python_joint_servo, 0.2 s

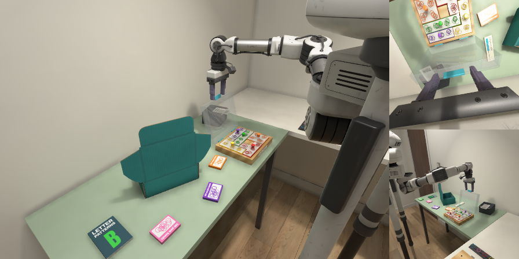R joints 52 106 -90 91 -74 90 19, 783 -54 230, 1 -1 -100, -33 94 -1, 73. Torso joints 664. Base. Camera 6 522 599, 75 -43 -50, -51 -86 -2
arm.servo_j([0.912, 1.857, -1.571, 1.590, -1.297, 1.566, 0.337])
arm.gripper.move(0.073)
torso.move(0.664)
base.move(0.000, 0.000, 0.000)

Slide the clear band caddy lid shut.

arm.gripper.move(0.046)
